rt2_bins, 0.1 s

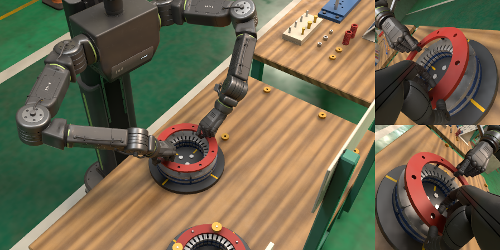R 469 -154 82, 0 0 -100, 11 99 0, 14, tips 15 21 90, 15 57 92, 6 37 53, -9 36 47, -18 35 42. L 490 32 83, 0 0 -100, 11 99 0, 13, tips 14 -24 90, 14 -60 92, 5 -38 53, -9 -36 47, -18 -35 43. Base. Camera 1167 -691 1172, -51 47 -72, 69 73 -1

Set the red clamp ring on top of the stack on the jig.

0 128 128 127 128 128 128 255 128 128 128 128 128 128 128 128 128 128 128 128 128 128 128 128 128 127 128 128 128 255 128 128 128 128 128 128 128 128 128 128 128 128 128 128 128 128 128 128
